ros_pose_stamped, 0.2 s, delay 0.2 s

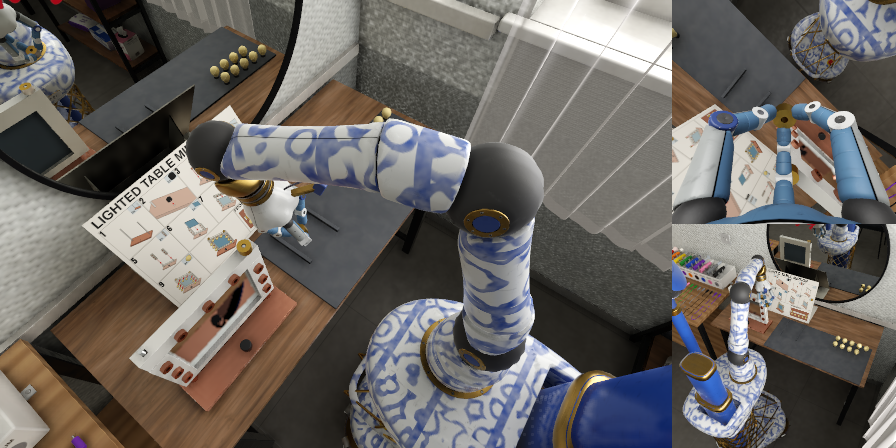R 431 45 308, -20 -26 -94, -24 95 -21, 21, tips 0 -18 145, 16 9 145, -16 9 145. Base. Camera 171 277 905, 30 -41 -86, -80 -60 0
pose: {position: {x: 0.4308, y: 0.0451, z: 0.3082}, orientation: {x: 0.110, y: -0.980, z: 0.119, w: 0.115}}
gripper: {position: 0.0205}
thumb: {thumb_x: 0.0000, thumb_y: -0.0182, thumb_z: 0.1452}
index: {index_x: 0.0162, index_y: 0.0091, index_z: 0.1454}
middle: {middle_x: -0.0157, middle_y: 0.0087, middle_z: 0.1452}
base: {forward: 0.0000, left: 0.0000, turn_left: 0.000}

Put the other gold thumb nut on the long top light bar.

pose: {position: {x: 0.4406, y: 0.1593, z: 0.3543}, orientation: {x: 0.405, y: -0.904, z: 0.084, w: 0.104}}
gripper: {position: 0.0057}
thumb: {thumb_x: 0.0000, thumb_y: -0.0028, thumb_z: 0.1377}
index: {index_x: -0.0043, index_y: -0.0029, index_z: 0.1329}
middle: {middle_x: 0.0046, middle_y: -0.0023, middle_z: 0.1328}
base: {forward: 0.0001, left: -0.0001, turn_left: 0.000}
